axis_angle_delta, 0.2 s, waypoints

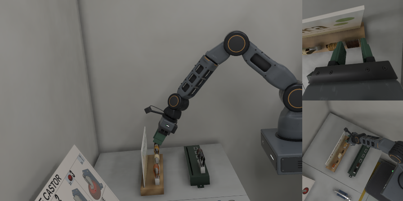R 628 -33 111, 54 5 -84, 9 -100 0, 39. Camera 451 1373 602, 13 -97 -22, -99 -11 -10

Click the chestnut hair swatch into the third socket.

position: 1.0 0.2 -1.3; rotation: -0.24 -0.48 -0.84 0.8
